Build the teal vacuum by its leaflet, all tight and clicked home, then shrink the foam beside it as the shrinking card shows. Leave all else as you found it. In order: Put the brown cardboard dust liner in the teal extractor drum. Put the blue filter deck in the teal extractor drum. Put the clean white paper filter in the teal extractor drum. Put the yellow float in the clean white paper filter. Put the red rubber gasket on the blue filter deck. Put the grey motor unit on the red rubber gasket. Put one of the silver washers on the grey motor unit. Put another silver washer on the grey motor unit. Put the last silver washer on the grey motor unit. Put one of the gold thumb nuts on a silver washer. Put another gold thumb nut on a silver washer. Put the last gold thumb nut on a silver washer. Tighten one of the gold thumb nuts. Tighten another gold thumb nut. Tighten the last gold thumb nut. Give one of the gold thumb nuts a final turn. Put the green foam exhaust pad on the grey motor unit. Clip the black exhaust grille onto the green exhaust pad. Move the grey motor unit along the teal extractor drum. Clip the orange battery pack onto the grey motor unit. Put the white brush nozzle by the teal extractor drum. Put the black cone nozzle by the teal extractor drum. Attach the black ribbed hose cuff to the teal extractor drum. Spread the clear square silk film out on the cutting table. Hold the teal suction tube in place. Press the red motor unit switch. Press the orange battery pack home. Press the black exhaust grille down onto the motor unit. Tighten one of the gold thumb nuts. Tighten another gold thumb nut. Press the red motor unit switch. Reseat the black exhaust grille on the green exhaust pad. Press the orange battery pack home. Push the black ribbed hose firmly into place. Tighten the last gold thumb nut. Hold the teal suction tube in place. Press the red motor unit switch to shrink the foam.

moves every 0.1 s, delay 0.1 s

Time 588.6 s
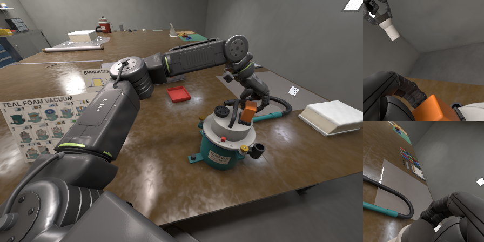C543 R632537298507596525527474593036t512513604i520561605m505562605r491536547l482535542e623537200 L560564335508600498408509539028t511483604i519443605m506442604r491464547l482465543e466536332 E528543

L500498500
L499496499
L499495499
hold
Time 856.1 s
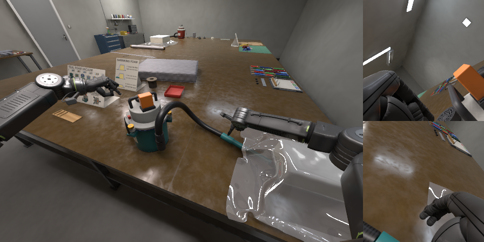C540 R571620371488599512571500570063t513501604i520577605m505577605r491534556l482533550e604557289 L431563371553577536437564457000t517463568i514460604m505463563r492467555l482468550e382556275 E500540

hold
hold
L502517497
L502535497e501523499
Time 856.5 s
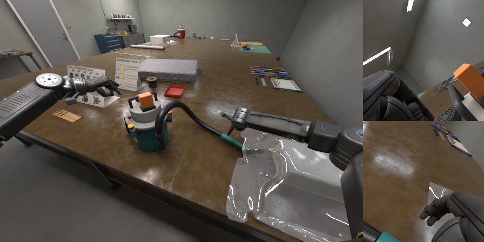C540 R571620370488599512571500570063t513501604i520577605m505577605r491534556l482533550e604557289 L431563371553577536437564457000t517463568i514460604m505463563r492467555l482468550e382556275 E500540

L502546497e502532499
L501544498501500500500e504533501
L501531498
hold
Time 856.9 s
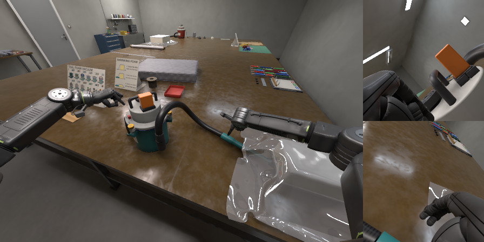C540 R571620370488599512571500570063t513501604i520577605m505577605r491534556l482533550e604557289 L431577370554576536437564457000t517463568i514460604m505463563r492467555l482468550e383565274 E500540

hold
hold
hold
hold
R500512497500499500500 L500499499
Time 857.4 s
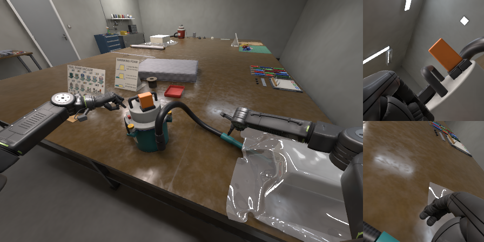C540 R571620370488599512571500570063t513501604i520577605m505577605r491534556l482533550e604557289 L431580370553576536437565458000t517463568i514460604m505463563r492467555l482468550e383567273 E500540

R499525496
R499535494500498500500
R499536494501498500500
R499530495
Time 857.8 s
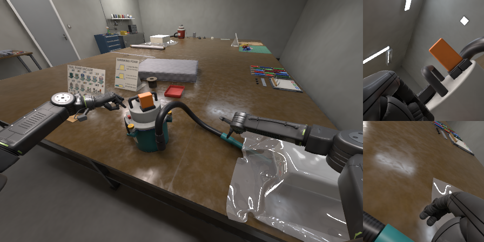C540 R571627370488599512570500571063t513501604i520577605m505577605r491534556l482533550e603560289 L431580370553576536437565458000t517463568i514460604m505463563r492467555l482468550e383567273 E500540

R500522497
R500517498
R500515498e495506503
R500510499e495502504
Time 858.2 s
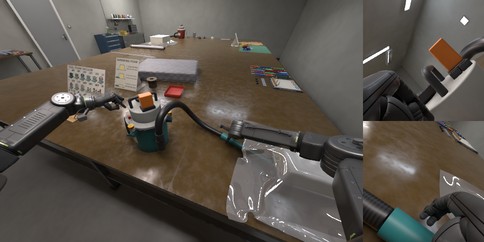C540 R570636369488598512569500572063t513501604i520577605m505577605r491534556l482533550e603565289 L431580370553576536437565458000t517463568i514460604m505463563r492467555l482468550e383567273 E500540

hold
hold
hold
hold
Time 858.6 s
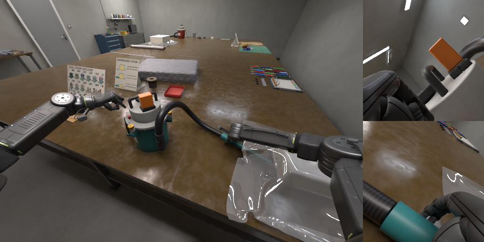C540 R570639369488598512569500572063t513501604i520577605m505577605r491534556l482533550e602565290 L431580370553576536437565458000t517463568i514460604m505463563r492467555l482468550e383567273 E500540

Rt500502500m500499500
Rt500506500i500496500m500495500
Rt500506500
Rt500506500i500496500m500495500
Rt500505500i500496500m500495500
Rt500505500i500496500m501495500
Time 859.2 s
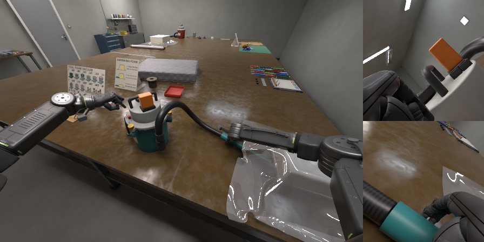C540 R570639369488598512569500572053t513507604i520574605m505572605r491534556l482533550e602565290 L431580370553576536437565458000t517463568i514460604m505463563r492467555l482468550e383567273 E500540

Rt500505500i500495500m501495500
Rt500504500i500495500m500495500
Rt500504500i500495500m500495500
Rt500504500i500495500m500495500
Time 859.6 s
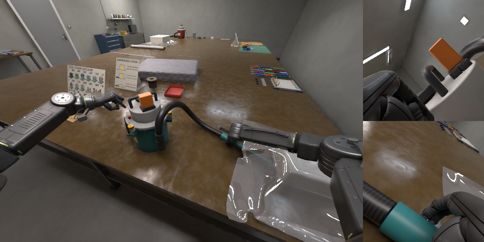C540 R570639369488598512569500572042t513513604i520568605m506566605r491534556l482533550e602565290 L431580370553576536437565458000t517463568i514460604m505463563r492467555l482468550e383567273 E500540

Rt500504500i500495500m500495500
Rt500499500i500495500m500501500
Rt499500500i500499500m500499500
Rt501517497i499493499m500492498r500500499l501500499
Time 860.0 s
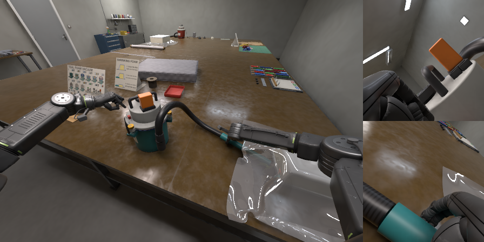C540 R570639369488598512569500572036t513514604i520563606m505562605r491534556l482533550e602565290 L431580370553576536437565458000t517463568i514460604m505463563r492467555l482468550e383567273 E500540

Rt503533490i498486497m499485495r500500497l501500498
Rt505540483i498480494m499481492
Rt504538484l501500498
Rt504538483i498478493m499479492r500500498l501500498
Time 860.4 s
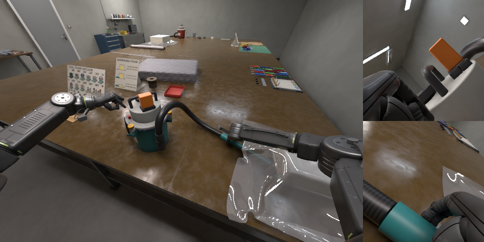C540 R570639369488598512569500572031t513518604i520562605m505561605r491534553l482533548e602565290 L431580370553576536437565458000t517463568i514460604m505463563r492467555l482468550e383567273 E500540

Rr500500498
Rt504538483r500500498l500500498
Rr500500498l500500498
hold
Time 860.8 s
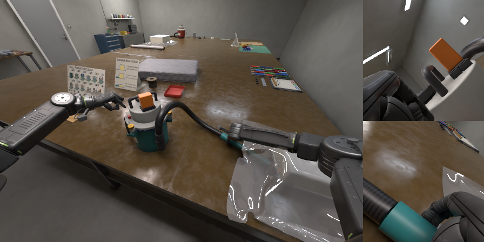C540 R570639369488598512569500572031t513518604i519562605m504560605r492534551l483533546e602565290 L431580370553576536437565458000t517463568i514460604m505463563r492467555l482468550e383567273 E500540

Rt504539482r500500498l500501498
hold
R500499497500498500500
R498499492500494500500t503539482r500501498l500501499
R497498486500490500500
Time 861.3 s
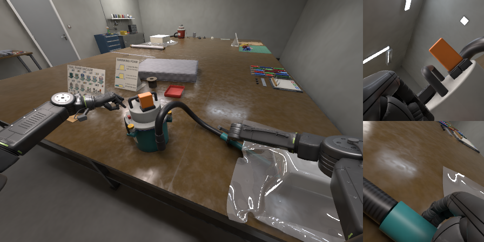C540 R570639368487598512567500574031t513518604i519562605m504560605r492534549l482534544e602565289 L431580370553576536437565457000t517463568i514460604m505463563r492467555l482468550e383567273 E500540

R497498483500487500500
R498498483500487500500
R501499486500490500500
R504500489
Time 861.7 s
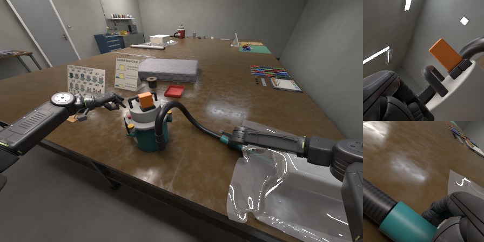C540 R569639363486599510557499582031t513518604i519562605m504560605r492535547l482534543e606565286 L431580370553576536437565458000t517463568i514460604m505463563r492467555l482468550e383567273 E500540

R506500492m501480492r500501499l500501500
R507500494
hold
R502499497
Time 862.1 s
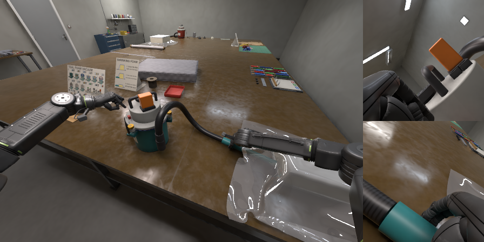C540 R571639361486599510555500584031t513518604i519562605m506561605r492535547l482535543e609564283 L431580370553576536437565458000t517463568i514460604m505463563r492467555l482468550e383567273 E500540

hold
hold
hold
R502499498
R504499497
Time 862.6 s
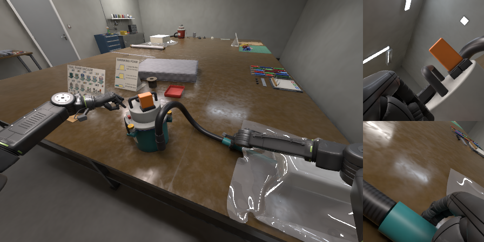C540 R571639361486599510555500584031t513518604i519562605m506561605r492536547l482535543e609564283 L431580370553576536437565458000t517463568i514460604m505463563r492467555l482468550e383567273 E500540

R505499496
R505499496
hold
hold
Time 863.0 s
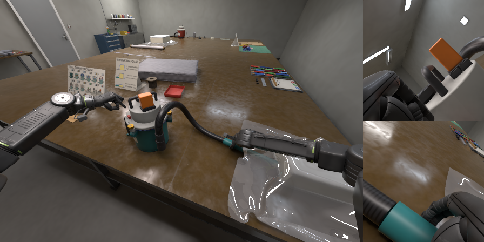C540 R572639360486599510555500584031t513518604i519562605m506561605r492536547l482535543e610564282 L431580370553576536437565458000t517463568i514460604m505463563r492467555l482468550e383567273 E500540

hold
hold
hold
hold
